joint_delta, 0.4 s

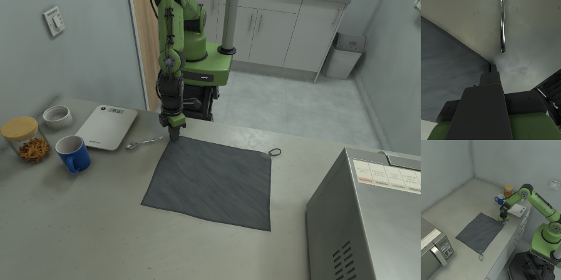R joints 1 53 10 103 9 24 48, 436 35 14, 1 0 -100, -72 -69 -1, 3. Torso joints 313. Camera 1061 243 684, -69 -8 -72, -18 98 6

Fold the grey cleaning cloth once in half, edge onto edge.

R483496501459505545489501
